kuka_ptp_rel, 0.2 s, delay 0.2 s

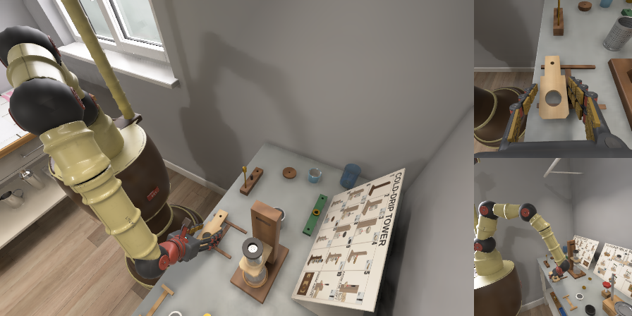R joints 26 23 65 70 -130 -56 -157, 489 -27 33, 1 70 -71, 100 -1 0, 69. Torso joints 258. Base. Camera 827 -278 838, -39 56 -74, 87 49 -8

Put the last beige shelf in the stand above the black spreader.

GRIP(49.9)
